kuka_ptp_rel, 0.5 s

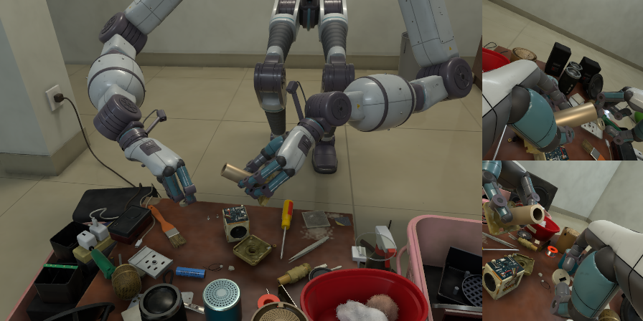R joints 65 50 -37 93 96 -35 -46, 786 -232 125, 15 35 -92, 64 67 36, 13, tips 25 34 134, 26 79 135, 9 56 79. L joints 60 26 -47 109 6 -37 94, 734 -96 168, 18 -81 -55, -98 -22 0, 24, tips 22 -34 153, 31 -80 154, 5 -78 154. Torso joints 91. Camera 1415 36 648, -83 -18 -53, -18 98 -4

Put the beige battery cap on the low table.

R: PTP_REL {A1 -0.76, A2 -5.25, A3 -1.05, A4 2.35, A5 -47.06, A6 -7.12, A7 50.21}
R: GRIP(0.0)
L: GRIP(9.6)
